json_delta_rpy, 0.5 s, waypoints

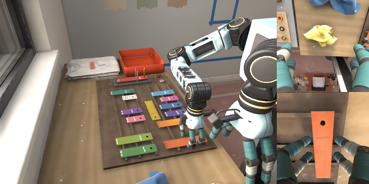R 365 -12 838, 0 0 -100, 3 100 0, 44, tips 19 -30 131, 19 30 131, -19 30 131, -19 -30 131. L 418 260 1071, 0 0 -100, 0 -100 0, 112, tips 19 66 131, 19 -66 131, -19 -66 131, -19 66 131. Base. Camera 704 509 1434, -20 -82 -54, -97 25 -1

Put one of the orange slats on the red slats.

{"right": {"position": {"x": -0.3, "y": -0.6, "z": -9.9}, "rotation": {"roll": 0.0, "pitch": -0.1, "yaw": 0.0}, "grip": 0.38, "thumb": {"thumb_x": 0.0, "thumb_y": 1.9, "thumb_z": 0.0}, "index": {"index_x": 0.0, "index_y": -2.3, "index_z": 0.0}, "middle": {"middle_x": 0.0, "middle_y": -2.3, "middle_z": 0.0}, "ring": {"ring_x": 0.0, "ring_y": 2.3, "ring_z": 0.0}}, "left": {"position": {"x": 0.0, "y": -0.1, "z": 0.1}, "rotation": {"roll": 0.1, "pitch": 0.0, "yaw": 0.0}}, "base": {"forward": 0.1, "left": 0.1, "turn_left": 0.0}}
